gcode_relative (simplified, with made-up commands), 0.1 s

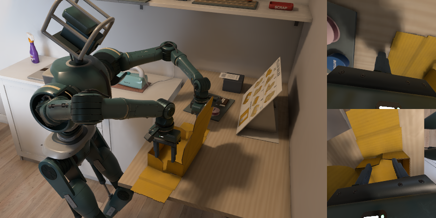R 445 -133 993, 5 0 -100, -99 16 -5, 58. L 500 249 927, 0 3 -100, -15 -99 -3, 0. Base. Camera 692 -993 1726, -25 83 -51, 95 30 3

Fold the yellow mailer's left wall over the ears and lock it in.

T1 G91 G1 X0.0 Y0.0 Z0.0 A0.0 B0.0 C0.0 S59.9
T2 G91 G1 X-1.3 Y-2.0 Z-0.1 A0.0 B-0.1 C0.3 S0.3
